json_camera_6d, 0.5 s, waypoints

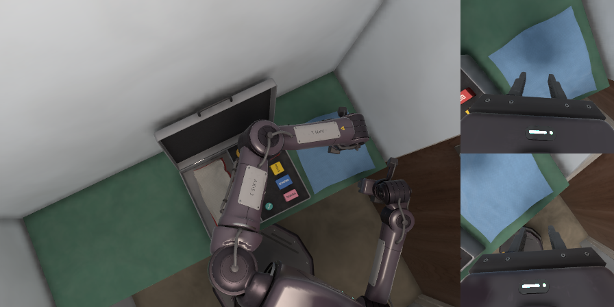R 474 112 1223, 3 1 100, 99 17 -3, 46. L 345 -43 1252, 3 1 100, 98 17 -3, 46. Base. Camera 2110, 0 -18 -98
{"right": {"position": [0.474, 0.112, 1.223], "rotation": [0.169, -0.986, 0.000, 0.985, 0.169, -0.033], "gripper": 0.046}, "left": {"position": [0.345, -0.043, 1.252], "rotation": [0.171, -0.985, 0.006, 0.985, 0.171, -0.027], "gripper": 0.046}, "base": [0.000, 0.000, 0.000]}

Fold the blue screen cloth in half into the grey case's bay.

{"right": {"position": [0.412, 0.063, 1.280], "rotation": [-0.365, -0.931, -0.010, 0.929, -0.365, 0.063], "gripper": 0.046}, "left": {"position": [0.342, -0.112, 1.312], "rotation": [-0.363, -0.932, -0.008, 0.929, -0.363, 0.068], "gripper": 0.046}, "base": [0.000, 0.000, 0.000]}
